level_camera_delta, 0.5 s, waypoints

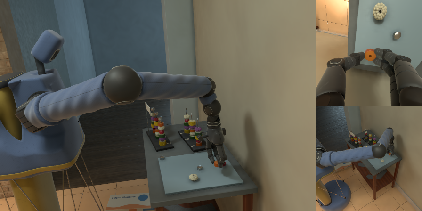R 215 635 1064, 7 100 1, -24 1 97, 23, tips 0 -23 176, 15 23 178, -15 22 178. Base. Camera 736, -3 31 95, 100 9 0

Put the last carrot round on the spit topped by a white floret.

R471405673500500501486t500509497i500493498m500493498 B500500500
